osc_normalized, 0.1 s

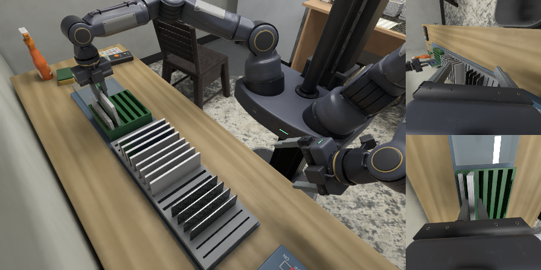R 610 -414 932, -1 0 -100, -100 -3 1, 17. L 388 192 979, 0 -70 -71, 0 71 -70, 103. Base. Camera 777 316 1449, -45 -52 -73, -77 64 2

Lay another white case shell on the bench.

[-0.001, 0.140, 0.012, 0.000, -0.001, 0.146, 0.70, 0.000, 0.000, 0.000, 0.000, 0.000, 0.000, -0.88, 0.000, 0.000, 0.000]
